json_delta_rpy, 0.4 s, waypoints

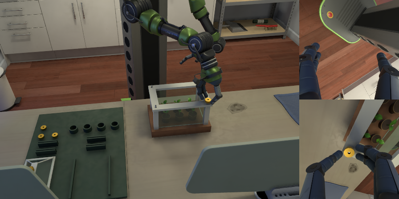R 570 -108 931, 0 0 -100, -100 -8 0, 29, tips 0 -24 145, 12 22 147, -12 22 146. L 78 218 704, -28 -20 -94, -77 -53 34, 126, tips 0 75 145, 12 -74 147, -12 -74 147. Base. Camera 1199 -756 1640, -67 39 -63, 52 85 -3

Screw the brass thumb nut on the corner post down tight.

{"right": {"position": {"x": 0.1, "y": 0.4, "z": -2.4}, "rotation": {"roll": 0.0, "pitch": 0.0, "yaw": -0.3}, "grip": 0.22, "thumb": {"thumb_x": 0.0, "thumb_y": 0.5, "thumb_z": -0.1}, "index": {"index_x": 0.0, "index_y": -1.4, "index_z": 0.0}, "middle": {"middle_x": 0.0, "middle_y": -1.0, "middle_z": 0.0}}, "left": {"position": {"x": -0.1, "y": 0.0, "z": 0.0}, "rotation": {"roll": 0.1, "pitch": 0.0, "yaw": 0.0}}, "base": {"forward": 0.0, "left": 0.2, "turn_left": 0.0}}
